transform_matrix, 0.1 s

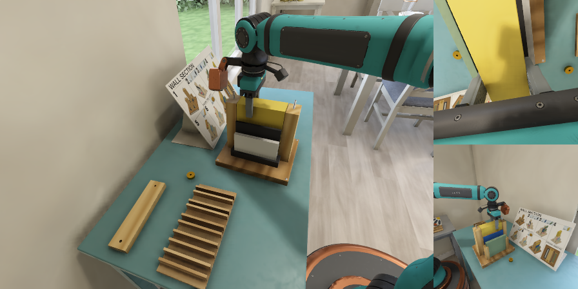R 563 -284 201, -1 -1 -100, -1 100 -1, 52. Camera 396 282 581, 36 -65 -67, -90 -42 -7
matrix: -1.000 -0.009 -0.007 0.563 -0.009 1.000 -0.005 -0.284 0.007 -0.005 -1.000 0.201; gripper: 0.052

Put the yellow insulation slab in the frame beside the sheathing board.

matrix: -1.000 -0.010 -0.008 0.563 -0.010 1.000 -0.002 -0.284 0.008 -0.002 -1.000 0.197; gripper: 0.045
